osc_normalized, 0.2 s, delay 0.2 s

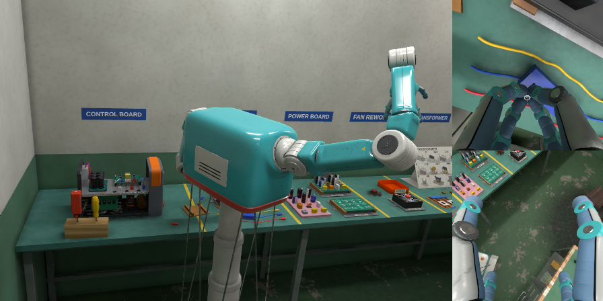R 331 -453 792, 67 9 -74, -31 -87 -38, 126, tips 0 -73 123, 72 0 123, 0 72 123, -72 0 123. L 343 343 70, 0 1 -100, 69 72 1, 6, tips 0 9 123, 9 0 123, 0 -10 123, -10 0 123. Base. Camera -954 -1001 1011, 63 70 -32, 76 -65 8

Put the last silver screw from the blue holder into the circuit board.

[0.000, 0.000, 0.000, 0.000, 0.000, 0.000, -1.00, 0.000, 0.000, 0.000, 0.000, 0.000, 0.000, 0.000, 0.000, 0.000, 0.000, 0.000, 0.000, -0.179, 0.184, 0.157, -0.003, -0.014, 0.022, 1.00, 0.000, 0.000, 0.000, 0.006, 0.000, -0.001, 0.000, 0.000, 0.000, 0.000, 0.000, 0.000, 0.000, 0.000, 0.000]
